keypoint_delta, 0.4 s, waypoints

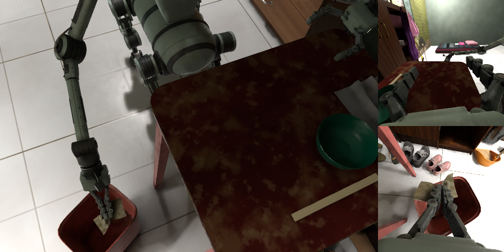R -229 1076 230, 21 74 -64, -95 0 -31, 2. L 388 649 609, -86 7 -51, -52 -16 84, 116. Camera 1489, 3 89 46, 100 -4 0

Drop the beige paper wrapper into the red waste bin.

R460567502496501499486501499 L500500500
